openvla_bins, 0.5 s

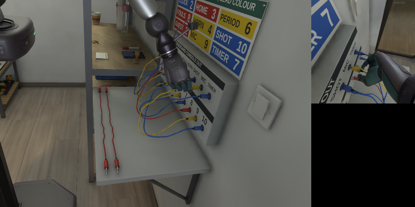R 118 -61 787, 38 48 79, 18 80 -57, 11, tips 15 29 124, 15 65 125, 7 44 67, -10 42 59, -22 41 53. Base. Camera 607, 13 -85 -51

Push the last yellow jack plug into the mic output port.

128 128 128 128 128 128 25 128 130 128 129 126 128 128 130 132 128 127 133 128 127 130 128 128 128
